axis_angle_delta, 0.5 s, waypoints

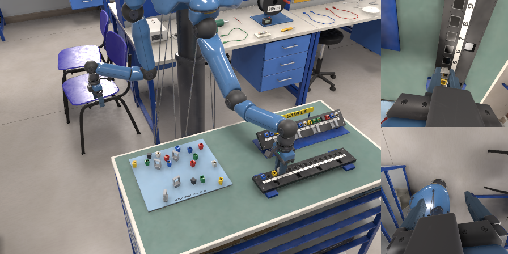R 271 -400 -7, 0 0 -100, -42 -91 0, 94. L 309 738 59, 0 0 -100, 57 82 0, 20. Base. Camera 1400 1024 1148, -65 -44 -62, -55 84 -3

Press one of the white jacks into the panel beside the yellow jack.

right position: 0.0 0.0 0.0
left position: 0.0 0.0 -1.3; rotation: 0.03 -0.79 -0.61 0.1; gripper: 0.0
